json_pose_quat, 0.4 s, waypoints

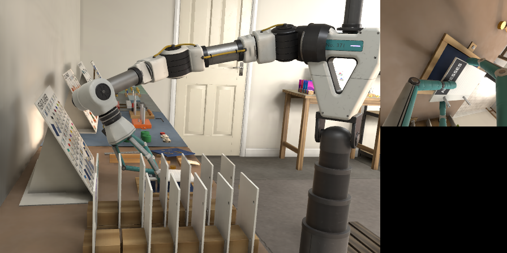R 511 -400 831, -38 36 -85, -61 60 52, 89, tips 0 24 184, 57 30 202, -56 30 202. Base. Camera 1400 330 1222, -82 -54 -19, -56 82 6
{"arm": {"position": [0.511, -0.400, 0.831], "rotation": [0.111, 0.374, -0.887, -0.249], "gripper": 0.089, "thumb": [0.000, 0.024, 0.184], "index": [0.057, 0.030, 0.202], "middle": [-0.056, 0.030, 0.202]}, "base": [0.000, 0.000, 0.000]}

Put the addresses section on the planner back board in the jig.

{"arm": {"position": [0.511, -0.400, 0.810], "rotation": [0.111, 0.374, -0.887, -0.248], "gripper": 0.074, "thumb": [0.000, 0.023, 0.184], "index": [0.048, 0.028, 0.202], "middle": [-0.048, 0.029, 0.202]}}
